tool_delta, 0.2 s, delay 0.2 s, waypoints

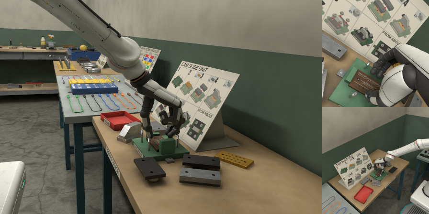R 12 324 871, 0 100 1, 93 0 37, 45, tips 21 33 176, 33 100 178, 9 100 178, -14 57 94, -31 55 85. Base. Camera 389, 1 26 97, 100 -4 0

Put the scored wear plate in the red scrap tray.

R503501508500500500501t500499500i500500500m500500500r500500499l501500500 B500500500
